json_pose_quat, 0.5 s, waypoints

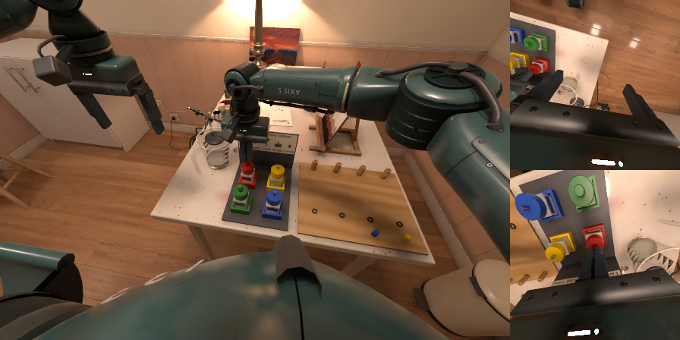R 485 96 122, 0 0 -100, 2 100 0, 3. L 390 314 270, 0 0 -100, 0 100 0, 110. Base. Camera 107 13 492, 66 11 -74, 16 -99 0
{"right": {"position": [0.485, 0.096, 0.122], "rotation": [0.002, -0.008, -1.000, 0.001], "gripper": 0.003}, "left": {"position": [0.390, 0.314, 0.270], "rotation": [0.000, 0.000, -1.000, 0.000], "gripper": 0.110}, "base": [0.000, 0.000, 0.000]}

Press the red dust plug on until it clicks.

{"right": {"position": [0.485, 0.096, 0.107], "gripper": 0.006}}
